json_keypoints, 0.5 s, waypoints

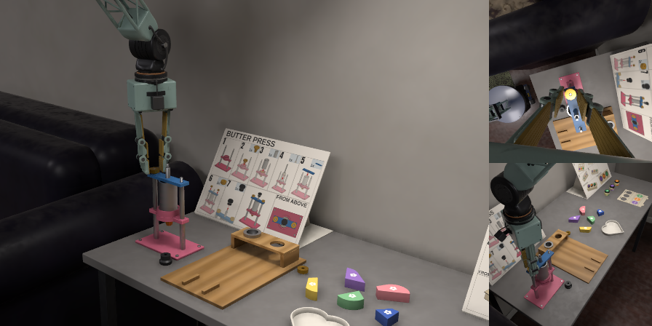R 879 151 1018, 0 0 -100, 92 -40 0, 37. Camera -228 -1145 1539, 72 62 -29, 66 -75 1
{"arm": {"points": [878.6, 151.6, 1138.5, 852.7, 162.9, 1018.4, 905.2, 139.9, 1018.6]}}

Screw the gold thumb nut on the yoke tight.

{"arm": {"points": [879.0, 152.1, 1138.7, 852.8, 140.2, 1018.7, 905.5, 162.7, 1018.6]}}
